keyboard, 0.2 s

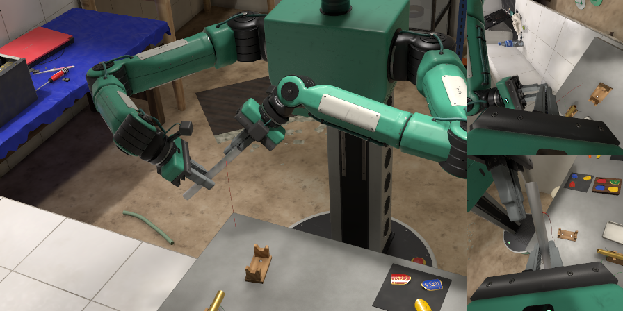R -168 983 1269, 64 76 12, 11 7 -99, 17. L -111 939 1309, -76 65 -4, 64 73 -22, 2. Camera 1210, -7 59 81, 99 11 0

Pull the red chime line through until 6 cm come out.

R> x17 L> d1 f3 w15 z3
